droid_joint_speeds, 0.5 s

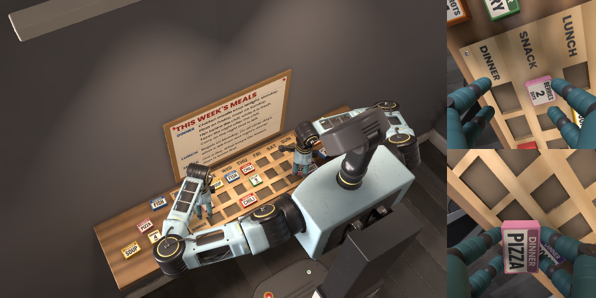R joints 56 40 -78 126 -117 96 -58, 333 -97 76, 0 -1 -100, 76 -65 1, 34, tips 19 -25 130, 19 25 131, -19 25 131, -19 -25 131. L joints 51 77 -68 122 -106 81 26, 377 303 77, -1 -1 -100, 94 -33 0, 64, tips 19 40 131, 19 -40 131, -19 -40 131, -19 39 131. Torso joints 814. Base. Camera -305 565 1461, 51 -27 -82, -50 -87 -3

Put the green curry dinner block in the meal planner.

[0.12, -0.47, -0.23, -0.39, -0.02, -0.12, -0.87, 0.83, 0.000, 0.000, 0.000, 0.000, 0.000, 0.000, 0.000, 0.000, 0.000, 0.000, 0.000, 0.000, -0.15, 0.18, -0.01, -0.48, 0.15, -0.30, -0.09, 0.43, 0.000, 0.000, 0.000, 0.000, 0.000, 0.000, 0.000, 0.000, 0.000, 0.000, 0.000, 0.000, 0.000, 0.000, 0.000, 0.000]
